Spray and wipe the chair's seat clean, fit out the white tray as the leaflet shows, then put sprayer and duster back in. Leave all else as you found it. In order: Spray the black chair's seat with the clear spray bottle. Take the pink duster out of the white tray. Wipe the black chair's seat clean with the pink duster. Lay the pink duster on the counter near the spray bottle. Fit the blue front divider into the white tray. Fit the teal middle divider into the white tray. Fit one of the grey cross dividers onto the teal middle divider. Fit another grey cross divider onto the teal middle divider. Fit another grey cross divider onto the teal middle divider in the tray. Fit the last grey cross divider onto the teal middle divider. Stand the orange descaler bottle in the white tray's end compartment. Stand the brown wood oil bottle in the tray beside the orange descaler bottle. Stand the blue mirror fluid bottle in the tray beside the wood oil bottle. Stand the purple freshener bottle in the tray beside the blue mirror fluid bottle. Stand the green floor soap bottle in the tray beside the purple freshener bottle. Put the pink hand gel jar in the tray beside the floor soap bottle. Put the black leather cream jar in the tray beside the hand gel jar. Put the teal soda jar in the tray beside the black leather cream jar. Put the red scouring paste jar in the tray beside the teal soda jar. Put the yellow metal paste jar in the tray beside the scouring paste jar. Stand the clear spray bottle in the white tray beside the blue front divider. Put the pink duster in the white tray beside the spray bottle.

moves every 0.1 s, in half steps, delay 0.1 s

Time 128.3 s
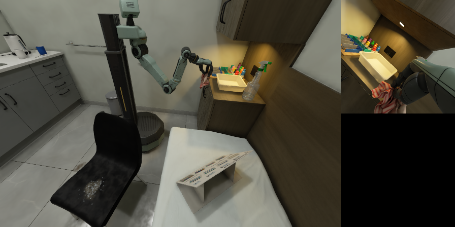C539 R579598507538592504592462511000t519544648i534557649m505560650r483559646e500635513

hold
hold
B499500501
B495500502
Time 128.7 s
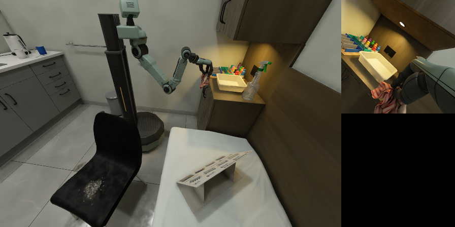C539 R579598507538592504592462511000t519544648i534557649m505560650r483559646e500635513

B490500503
B486500505
B481500507
B477500509
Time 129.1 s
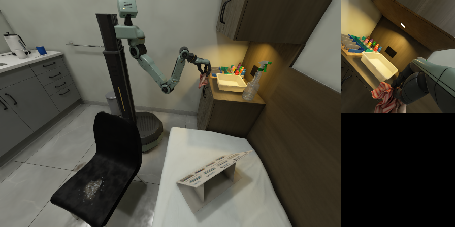C539 R575598508538592504592462512000t519544648i534557649m505560650r483559646e497635513

B473500511
B469500512
B464500513
B460499515
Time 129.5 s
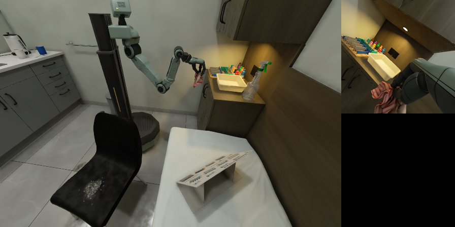C539 R563598512538593505591462515000t519544648i534557649m505560650r483559646e486635514

B457499516
B454499515
B451499516
B448499518
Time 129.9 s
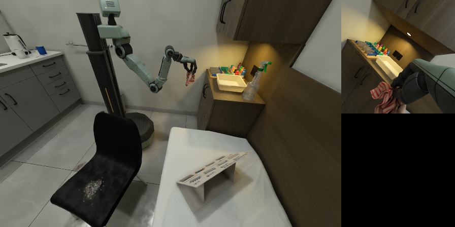C539 R545598517537593507590462519000t519544648i534557649m505560650r483559646e469635515

B445499519
R500498500 B443499520
R500498502 B441499521
B439499522
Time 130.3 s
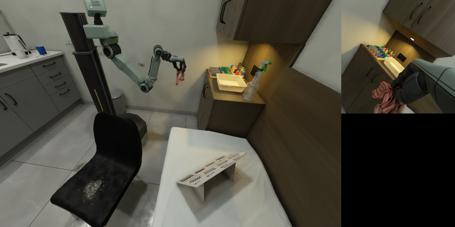C539 R522598522537592509589462525000t519544648i534557649m505560650r483559646e447635516

B437498523
B436498523
B435499522
R500500498 B434499522
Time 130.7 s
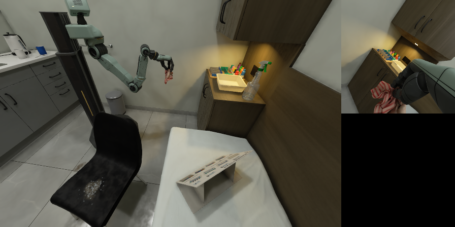C539 R496598527536592512587462531000t519544648i534557649m505560650r483559646e422635515

B434498524
B434498524
B434498522
B435499522
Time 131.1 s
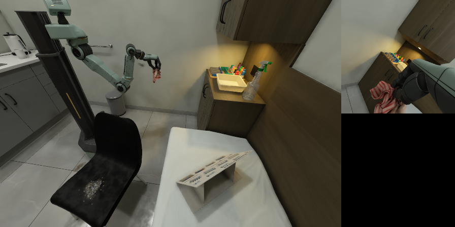C539 R468598529535592515585462537000t519544648i534557649m505560650r483559646e395635511

B436499522
B437499522
B438498523
B440498522
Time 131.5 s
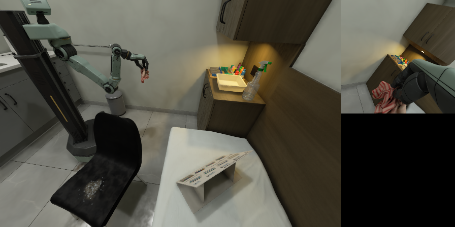C539 R441598528534592517582462543000t519544648i534557649m505560650r483559646e369635506

B443499519
B445499517
R502500498 B448499518
B451499518
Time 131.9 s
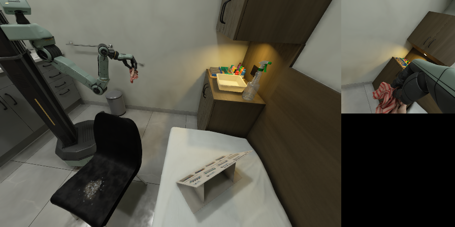C539 R417598527533592519579462548000t519544648i534557649m505560650r483559646e346635499

B454499516
B457499515
B461499513
B465499512
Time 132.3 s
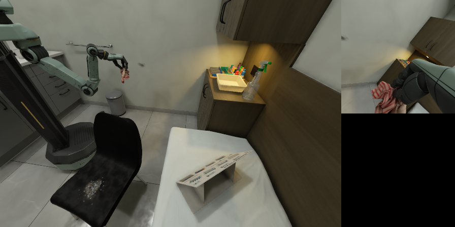C539 R398598524532592521576462552000t519544648i534557649m505560650r483559646e328635493

R500502502500500502500 B468499510
B472500508
B477500507
B481500507
